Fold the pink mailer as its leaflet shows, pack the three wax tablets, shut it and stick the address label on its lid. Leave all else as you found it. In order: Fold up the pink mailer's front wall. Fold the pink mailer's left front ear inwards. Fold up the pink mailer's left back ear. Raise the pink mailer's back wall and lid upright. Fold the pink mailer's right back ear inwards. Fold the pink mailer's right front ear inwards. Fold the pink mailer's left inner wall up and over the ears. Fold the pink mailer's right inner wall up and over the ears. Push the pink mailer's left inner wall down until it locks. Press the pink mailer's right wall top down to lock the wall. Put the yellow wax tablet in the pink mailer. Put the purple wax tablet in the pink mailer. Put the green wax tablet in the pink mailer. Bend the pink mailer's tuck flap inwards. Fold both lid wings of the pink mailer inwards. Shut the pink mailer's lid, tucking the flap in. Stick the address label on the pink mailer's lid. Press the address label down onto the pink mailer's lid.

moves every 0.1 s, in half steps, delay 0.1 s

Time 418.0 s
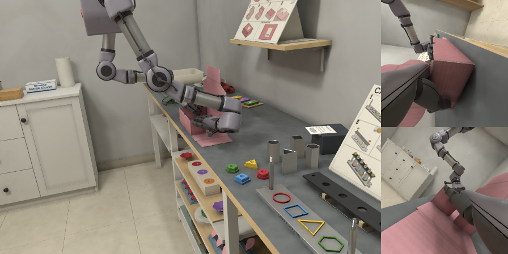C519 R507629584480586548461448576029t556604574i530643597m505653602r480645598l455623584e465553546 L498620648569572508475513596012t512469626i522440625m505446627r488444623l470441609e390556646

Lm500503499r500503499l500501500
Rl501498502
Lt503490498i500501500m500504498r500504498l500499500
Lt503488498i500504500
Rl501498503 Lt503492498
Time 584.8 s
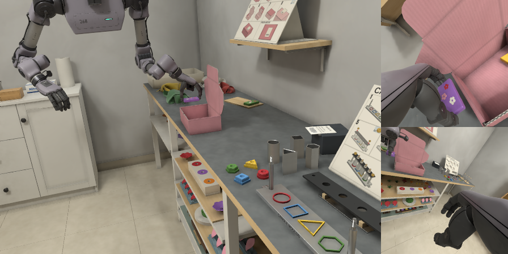C519 R347585598519598504582486445047t515516624i523577625m505578625r486578622l465578609e275538678 L492602656501600507402502482076t515499624i525408625m505409626r488458556l472460551e427555723

L528504373499512499500
L528504373499512499500
L526502378499512499500
L516500422
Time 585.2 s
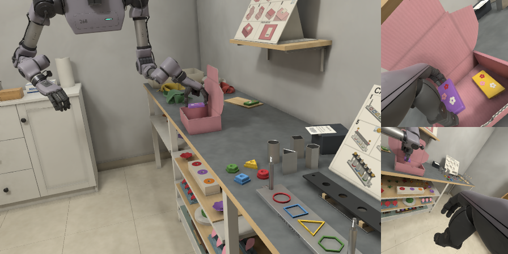C519 R347585598519598504582486445047t515516624i523577625m505578625r486578622l465578609e275538678 L499603626502600508400503492076t515499624i525408625m505409626r488458556l472460551e433560691

L506500472
hold
L500500503499500501500
hold
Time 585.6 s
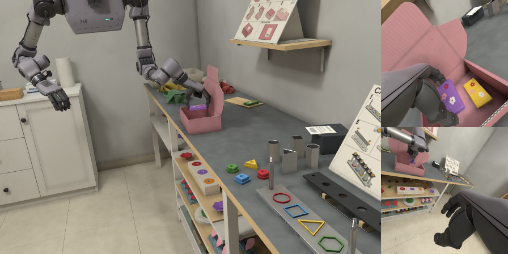C519 R347585598519598504582486445047t515516624i523577625m505578625r486578622l465578609e275538677 L500603622502600507400503493076t515499624i525408625m505409626r488458556l472460551e433560688

hold
hold
hold
L501542499
L503582497
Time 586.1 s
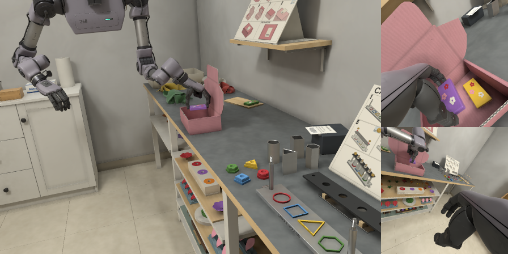C519 R347585598519598504582486445047t515516624i523577625m505578625r486578622l465578609e275538677 L500603622502600507400502493076t515499624i525408625m505409626r488458556l472460551e434560688

L501588499
L501568499
L500550500
L499536501
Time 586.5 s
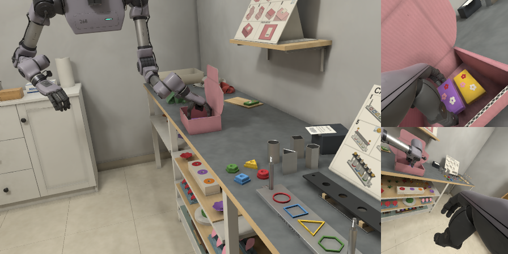C519 R347585598519598504582486445047t515516624i523577625m505578625r486578622l465578609e275538677 L500620621502600507400502493076t515499624i525408625m505409626r488458556l472460551e435560687

L500520500
hold
hold
L500500500500502500500
hold
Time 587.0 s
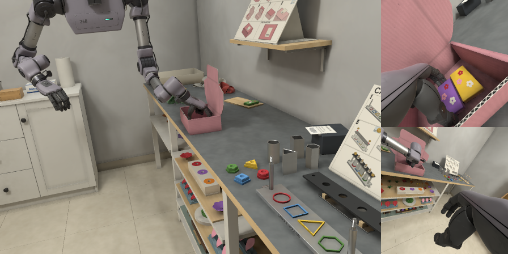C519 R347585598519598504582486445047t515516624i523577625m505578625r486578622l465578609e275538677 L500624621502600507400502493076t515499624i525408625m505409625r488458556l472460551e435559686

hold
Lt500492501i500504501m500504500r500499500
Lt500497500i500501500m500502500
Lt500501500i500499500m500499500r500501500
Lr500501500
Lt500501500i500499500m500499500
Li500499500m500499500
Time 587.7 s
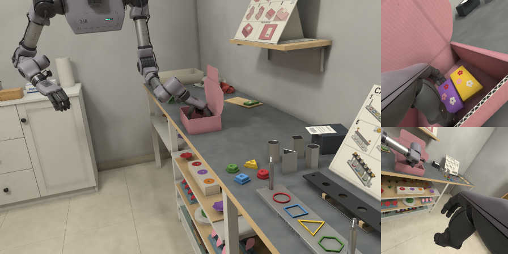C519 R347585598519598504582486445047t515516624i523577625m505578625r486578622l465578609e275538677 L500624621502600507400502494080t515502624i525407626m505407625r488458556l472460551e435560687

Lt500503500i500497500m500497500
Lt500506500i501493500m500493500r500501503l500501502
Lt500505500r500501505l500501504
Lt500502500r500501508l500501504
Lr500501506l500501505
Lr500501505l500501504
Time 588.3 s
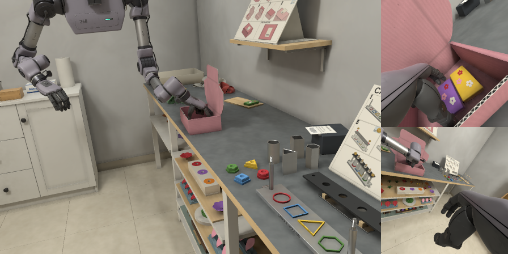C519 R347585598519598504582486445047t515516624i523577625m505578625r486578622l465578609e275538677 L500624621502600507400502494092t515507624i525400625m505400626r489459561l473461554e435560687

Ll500501504
hold
hold
L499442501
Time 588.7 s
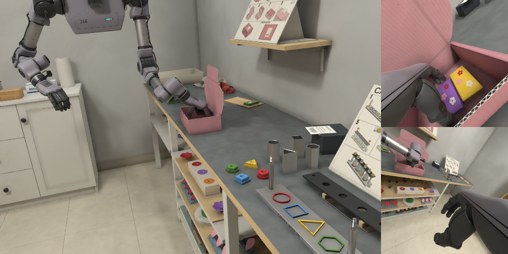C519 R347585598519598504582486445047t515516624i523577625m505578625r486578622l465578609e275538677 L500624621502600507400502494091t515506624i525400625m505400625r489460565l473463559e435560687

L497388511500498500500
L490388549500494500500
L482418592500492500500
L473458626503490500500
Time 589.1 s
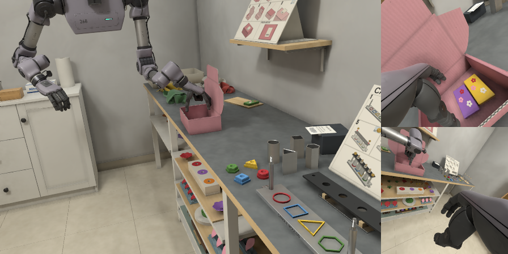C519 R347585598519598504582486445047t515516624i523577625m505578625r486578622l465578609e275538677 L499605628502600506400503491091t515506624i525400626m505400625r489460566l473463559e433560692

L470484637503488500500
L470498640501486501500
L472498641500486500500
L472498641500488500500
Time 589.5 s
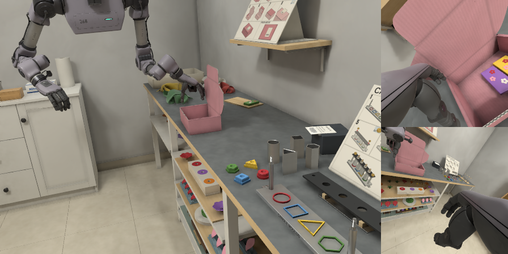C519 R347585598519598504582486445047t515516624i523577625m505578625r486578622l465578609e275538677 L492601660502600507402503481091t515506624i525400626m505400625r489460566l473463559e427555724

L474498639501488501500
L494500636501486501500
L523504627500486500500
L569510598501488499500
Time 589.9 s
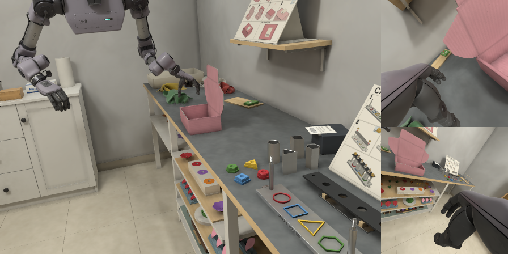C519 R347585598519598504582486445047t515516624i523577625m505578625r486578622l465578609e275538677 L489601686500600507404502473091t515506624i525400626m505400625r489460566l473463559e429544746

L609514567503488500500
L634516544501488501500
L639516537500490500500
L636516537501490499500
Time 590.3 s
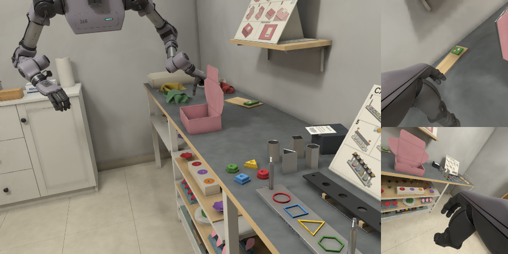C519 R347585598519598504582486445047t515516624i523577625m505578625r486578622l465578609e275538677 L512605700499600507406502465091t515506624i525400626m505400625r489460566l473463559e463523759

L637516535501490499500
L637514524500490500500
L639514509500488500500
L637512479500486497500
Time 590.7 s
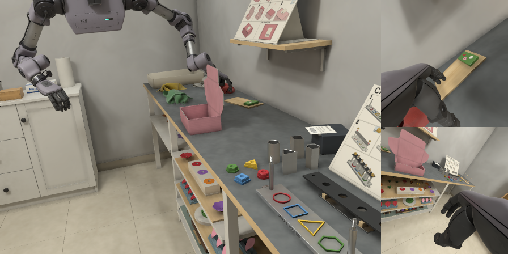C519 R347585598519598504582486445047t515516624i523577625m505578625r486578622l465578609e275538677 L541608707499600507409502458091t515506624i525400626m505400625r489460566l473463559e487509752

L627510449500484497500
L612510431501484499500
L602510424501486499500
L566508442501492499500
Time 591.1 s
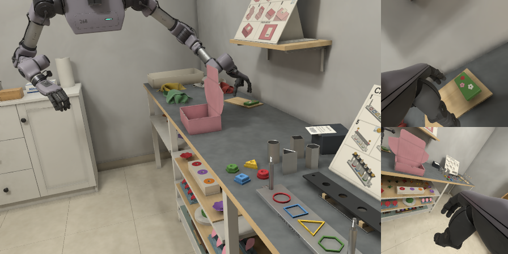C519 R347585598519598504582486445047t515516624i523577625m505578625r486578622l465578609e275538677 L570610696498600507416502446091t515506624i525400626m505400625r489460566l473463559e489530727

L525506469
L500504494501500499500
hold
L500502497t500501500m500499500
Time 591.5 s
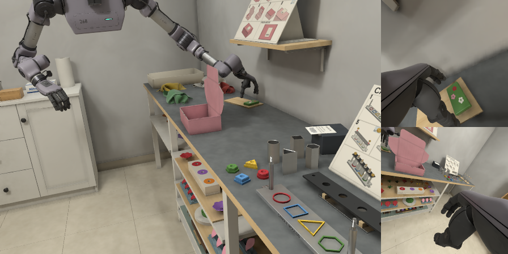C519 R347585598519598504582486445047t515516624i523577625m505578625r486578622l465578609e275538677 L573611692498600507417502445091t515506624i525400626m505400625r489460566l473463559e489534719

L508520500t500504500i500496500m500496500
L517548506t500504499m500495500
L516558504
L506548500i500499500
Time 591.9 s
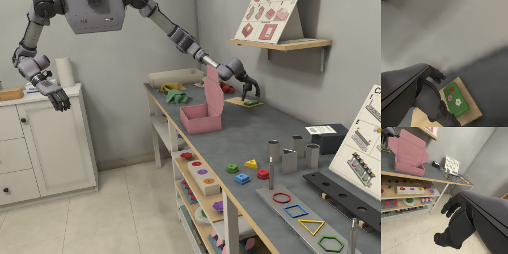C519 R347585598519598504582486445047t515516624i523577625m505578625r486578622l465578609e275538677 L576617693498600507416502445096t515510624i526396625m505396626r489460566l473463559e488537714

L500528500
hold
hold
hold
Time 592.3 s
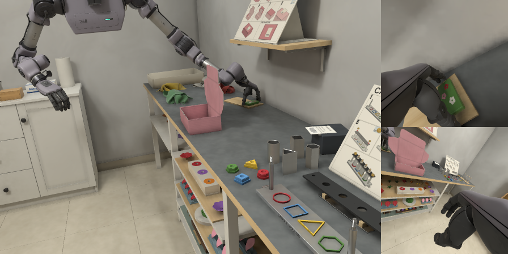C519 R347585598519598504582486445047t515516624i523577625m505578625r486578622l465578609e275538677 L576622693498600507416503445096t515510623i526396625m505395626r489460566l473463559e487539706

Lt500497501i500501500
Lt500492501i500504501m500504500
Lt500492501i499505501
Lt500494500i499506500m500504500
Lt500495500m500504500
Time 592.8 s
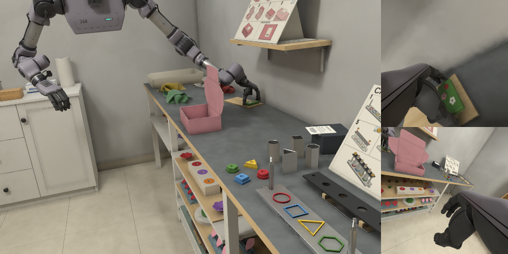C519 R347585598519598504582486445047t515516624i523577625m505578625r486578622l465578609e275538677 L576622693499600507416503445090t515504624i525399626m505398625r489460566l473463559e487539706

Lt500495500i500503500m500505500
Lt500494500i500504500
Lt500494500i500505500m500505500
Lt500498500i500501500m500505500
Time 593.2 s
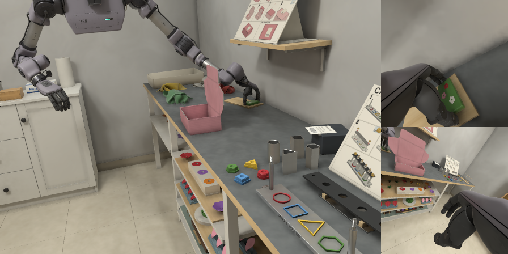C519 R347585598519598504582486445047t515516624i523577625m505578625r486578622l465578609e275538677 L576622693499600507416503445079t515498624i525405626m505403625r489460566l473463559e487539706

Lt501500500i500498500m500505500
Lt500495500i500502500m500501500
Lt500490501i500505501m500502500r500499499l500500499
Lt500485501i499507501m500504500r500500497l500500497
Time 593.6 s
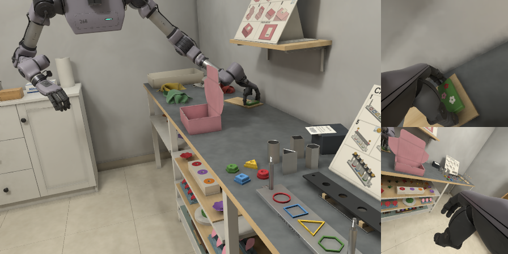C519 R347585598519598504582486445047t515516624i523577625m505578625r486578622l465578609e275538677 L576622693499600507416503445078t515498624i525405625m505406625r489460566l473463559e487539706

Lm500505500
Lm500506500r500500497
Lt501488500r500500497l500500498
Ll500500498
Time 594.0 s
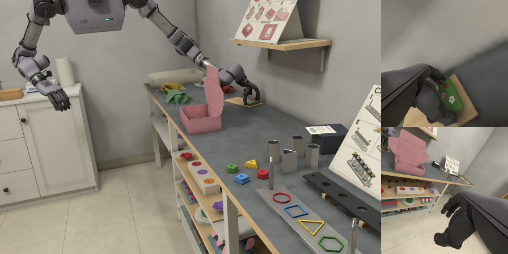C519 R347585598519598504582486445047t515516624i523577625m505578625r486578622l465578609e275538677 L576622693499600507416503445076t514496625i525406626m505405625r489460563l473463557e487539706

Lr500500497l500500498
Lr500499497l500500498
L497484500
L492460500r500499498l500499498
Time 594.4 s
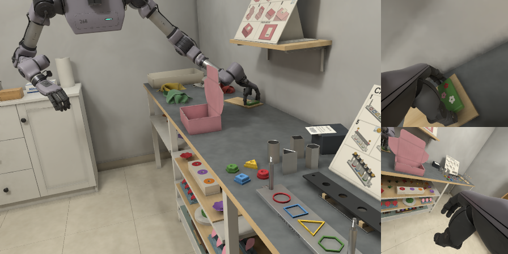C519 R347585598519598504582486445047t515516624i523577625m505578625r486578622l465578609e275538677 L576622693498600507416503445076t514496625i525406626m505405625r489460559l473463554e487539706

L467448518500504500500
L436452541500510500500
L407464557501512501500r500499499l500499499
L387474562500514503500
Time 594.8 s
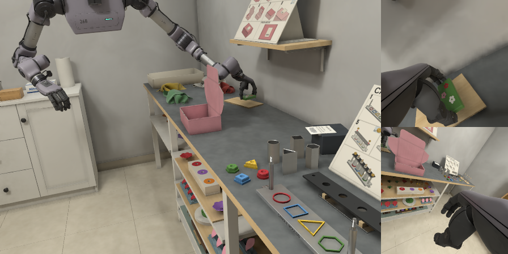C519 R347585598519598504582486445047t515516624i523577625m505578625r486578622l465578609e275538677 L569613696500600507415504448076t514496625i525406626m505405625r488459557l473462552e487532726

L374482552497516503500
L360484532499516504500r500499499l500499499
L356484506500512503500
L361484480500510503500
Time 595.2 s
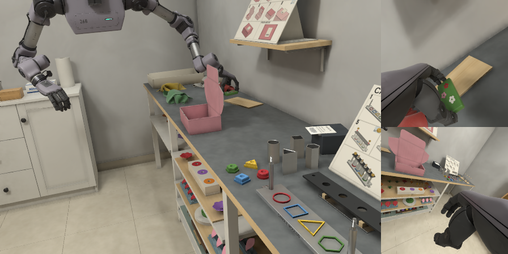C519 R347585598519598504582486445047t515516624i523577625m505578625r486578622l465578609e275538677 L543608707500600508410504457076t514496625i525406626m505405625r488458556l472461552e488511749

L357484467500510503500
L359484463499510501500
L361484458499510501500
L363484453499510501500
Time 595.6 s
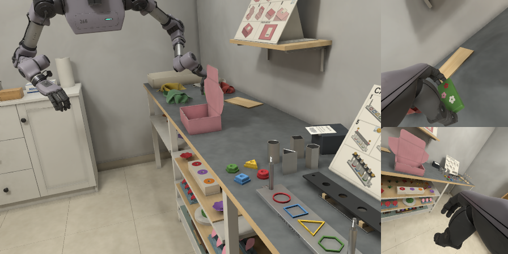C519 R347585598519598504582486445047t515516624i523577625m505578625r486578622l465578609e275538677 L514605701500600508407503464076t514496625i525406626m505405625r488457556l472460551e470519758

L378486438499512501500
L412490407500514500500
L452494376500516500500
L493500363500516500500
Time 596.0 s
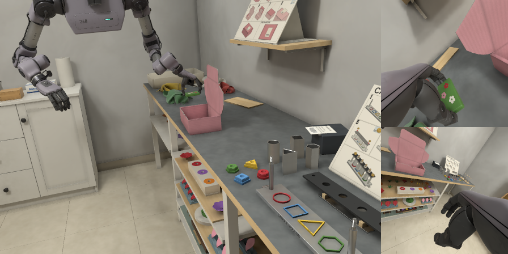C519 R347585598519598504582486445047t515516624i523577625m505578625r486578622l465578609e275538678 L489602684501600508404503474076t514496625i525406626m505405625r488457555l472460551e428545744

L518502360499516501500
L528504359499516501500
L530504357500516500500
L527504360500516500500
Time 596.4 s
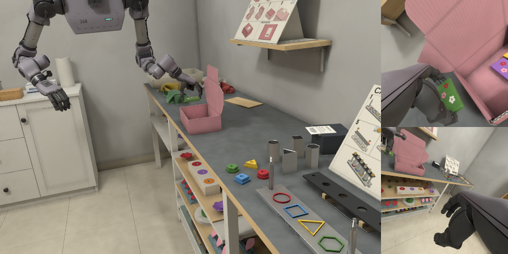C519 R347585598519598504582486445047t515516624i523577625m505578625r486578622l465578609e275538678 L492602658501600508401502484076t514496625i525406626m505405625r488457555l472460551e427555722

L524502385497514500500
L514500435497508500500
L504502482
hold
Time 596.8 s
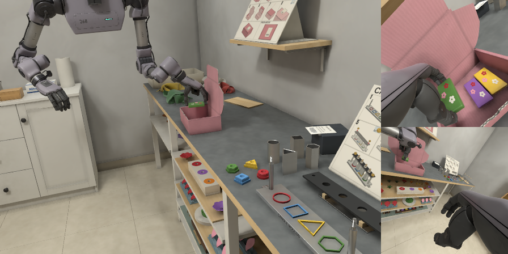C519 R347585598519598504582486445047t515516624i523577625m505578625r486578622l465578609e275538677 L497603635502600507400502493076t514496625i525406626m505405625r488457555l472460551e431560701

hold
hold
L500540500
L499580501
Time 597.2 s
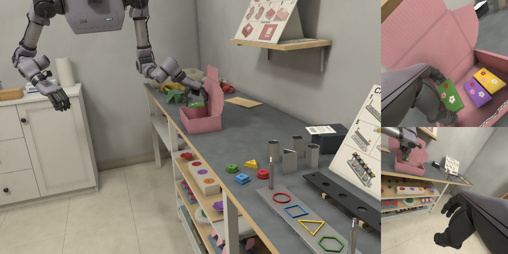C519 R347585598519598504582486445047t515516624i523577625m505578625r486578622l465578609e275538677 L497603635502600507400502493076t514496625i525406626m505405625r488457555l472460551e431560701

L497588503
L499570501
L501552499
L501538499
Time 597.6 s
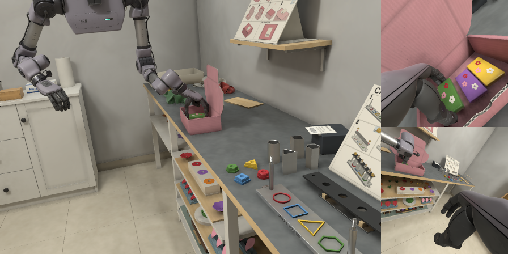C519 R347585598519598504582486445047t515516624i523577625m505578625r486578622l465578609e275538677 L497619635502600507400502493076t514496625i525406626m505405625r488457555l472460551e431560701

L500520500
hold
hold
Lt502491500i500505500m500505500
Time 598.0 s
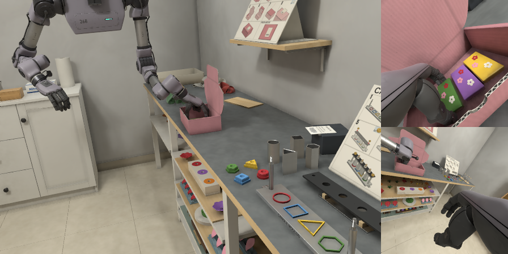C519 R347585598519598504582486445047t515516624i523577625m505578625r486578622l465578609e275538677 L497624635502600507400502493076t514496625i525406626m505405625r488457555l472460551e431560700

Lt501497500i500502500m500502500
Lt500501500i500499500m500499500
hold
Lt500501500i500499500m500499500
Li500499500m500499500
Lt500503500i500497500m500497500
Lt500507500i500497501m500495500r500501503l500501502
Lt500508500i500496500r500501505l500502505
Li500499500m500498500r500501505l501502506
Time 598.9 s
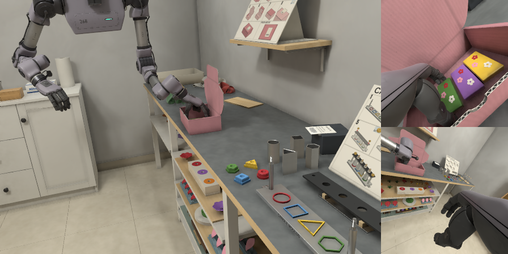C519 R347585598519598504582486445047t515516624i523577625m505578625r486578622l465578609e275538677 L497624635502600507400502493088t514503624i525400626m505400625r488458557l472461552e431560700

Lm500501500r500501505l500501505
Li500496499r500501505l500500504
Li501494498m500501500r500501505
Lr500501503
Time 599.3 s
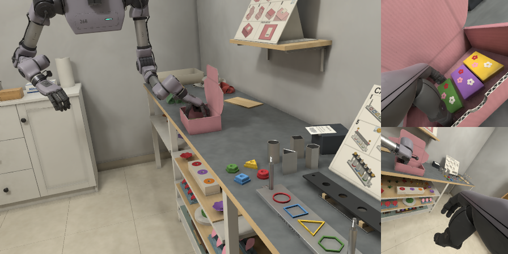C519 R347585598519598504582486445047t515516624i523577625m505578625r486578622l465578609e275538677 L497624635502600507400502493091t514506624i525401627m505400625r489459564l473462558e431560700

Li500498499
L500492500i500497499
L500450500
L499404504
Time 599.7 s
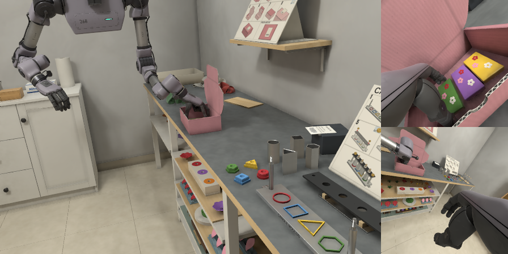C519 R347585598519598504582486445047t515516624i523577625m505578625r486578622l465578609e275538677 L497620635502600507400502493091t514506624i525401626m505400625r489460566l473462559e431560701

L493390527
L483402554
L472434588
L466464607
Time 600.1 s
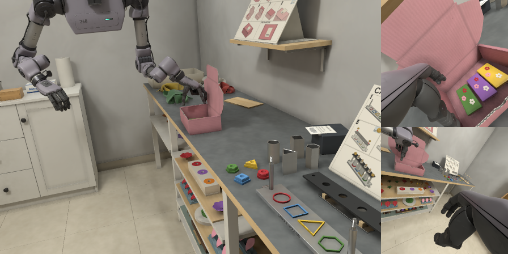C519 R347585598519598504582486445047t515516624i523577625m505578625r486578622l465578609e275538677 L493600645502600506400502493091t514506624i525400626m505400625r489460566l473462559e427558712

L462478617
L462480617
L462482617
L465484609
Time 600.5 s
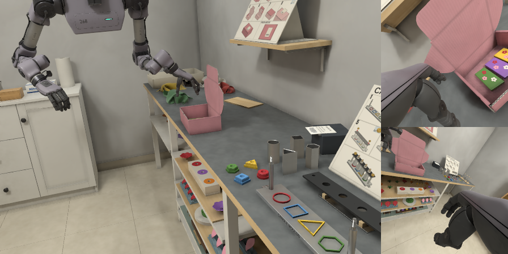C519 R347585598519598504582486445047t515516624i523577625m505578625r486578622l465578609e275538677 L486596667502600506400503493091t514506624i525400626m505400625r489460566l473462559e422552731

L477488571
L492494525
hold
hold
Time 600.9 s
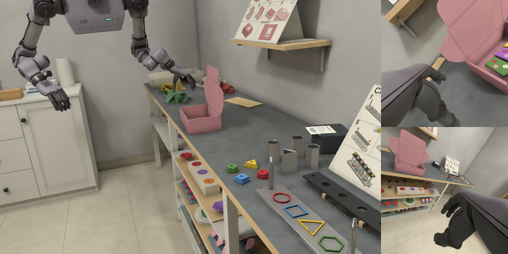C519 R347585598519598504582486445047t515516624i523577625m505578625r486578622l465578609e275538677 L482594679502600506400503493091t514506624i525400626m505400625r489460566l473462559e418542747

hold
B501499504
B504497511
B507495519
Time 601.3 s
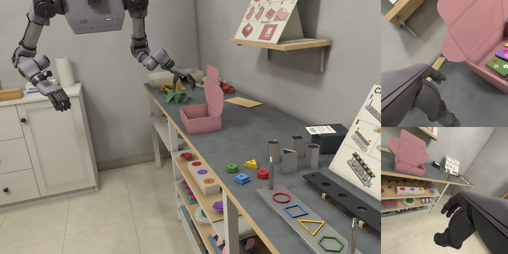C519 R348585598519598504583486445047t515516624i523577625m505578625r486578622l465578609e275538677 L482594679502600507400502492091t514506624i525400626m505400625r489460566l473462559e418542746

B510492526
B513490534
B516488541
B518487548
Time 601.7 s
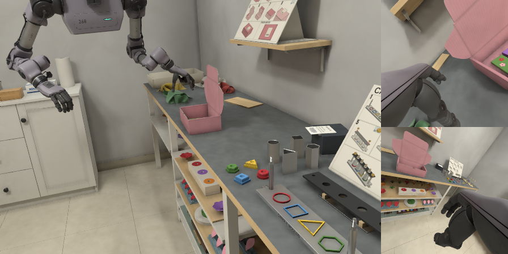C519 R353585590519598506587486452047t515516624i523577625m505578625r486578622l465578609e274538665 L480594683501600507401502484091t514506624i525400626m505400625r489460566l473462559e412542744

B521485555
B523484560
B525483566
B527482571
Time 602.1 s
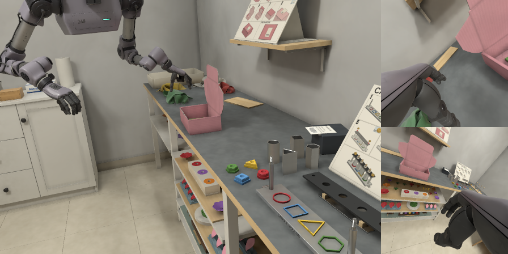C519 R367585577517598509594486467047t515516624i523577625m505578625r486578622l465578609e276538639 L477594689500600507405502468091t514506624i525400626m505400625r489460566l473462559e400542739

B529480575
B531479580
B531478581
L501500501 B532478584
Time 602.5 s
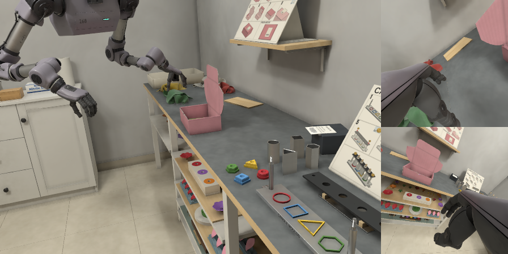C519 R388585562515598512598486489047t515516624i523577625m505578625r486578622l465578609e286538604 L471594696498600507415502448091t514506624i525400626m505400625r489460566l473462559e385542729

B533478585
B533478586
B534477587
B533478586
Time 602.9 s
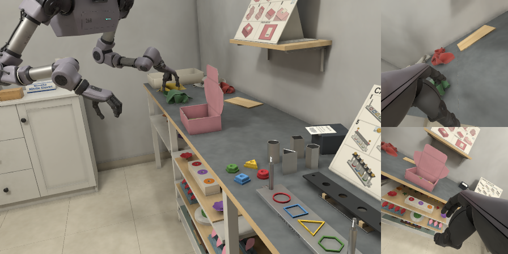C519 R415585553512598516598486514047t515516624i523577625m505578625r486578622l465578609e306538568 L462594703497600506431502428091t514506624i525400626m505400625r489460566l473462559e371542713

B532479583
B531479581
B531479580
B529480576
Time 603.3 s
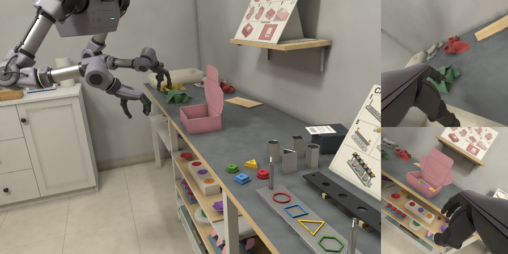C519 R443585550507598518592486537047t515516624i523577625m505578625r486578622l465578609e334538538 L452594707496600505450502413091t514506624i525400626m505400625r489460566l473462559e361542694

B527481572
B525482567
B523484560
B521485554
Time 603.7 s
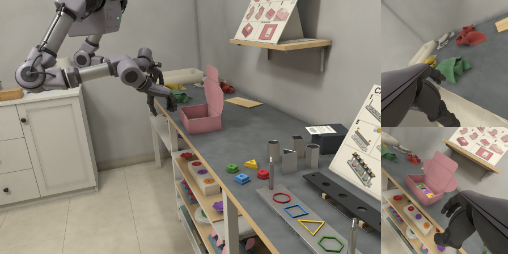C519 R467585553504598519582486555047t515516624i523577625m505578625r486578622l465578609e363538518 L443594709495600504469502405091t514506624i525400626m505400625r489460566l473462559e356542677

B519487549
B516489542
B513490535
B510492527
